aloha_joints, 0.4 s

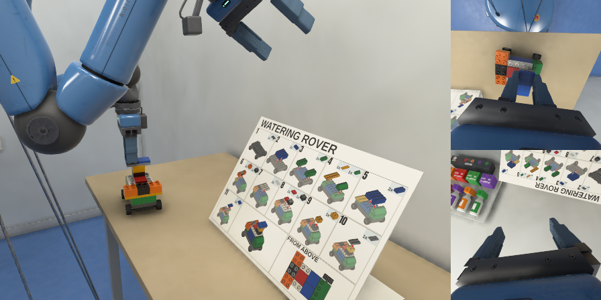R joints 4 12 141 0 -98 -32, 550 -249 456, 81 -6 -58, -25 86 -44, 94. L joints -25 -17 123 0 -106 30, 305 114 141, 0 1 -100, -10 100 1, 31. Torso joints 787. Base. Camera 293 -762 449, 29 90 -32, 95 -30 3
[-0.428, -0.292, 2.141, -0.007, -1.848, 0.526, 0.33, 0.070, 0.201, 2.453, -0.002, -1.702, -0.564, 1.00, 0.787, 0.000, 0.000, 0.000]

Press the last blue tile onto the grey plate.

[-0.425, -0.289, 2.138, -0.008, -1.852, 0.523, 0.00, 0.069, 0.202, 2.452, -0.002, -1.702, -0.564, 1.00, 0.786, 0.000, 0.000, 0.000]
